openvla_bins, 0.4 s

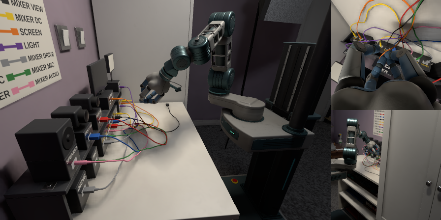R -98 -52 788, -59 56 58, -54 27 -80, 27, tips 0 -33 157, 9 0 156, 0 14 159, -8 0 156. Base. Camera 430, 1 -92 -40

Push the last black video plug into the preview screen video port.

150 114 194 129 180 150 21 128 128 128 128 128 128 128 128 128 128 128 128 128 128 128
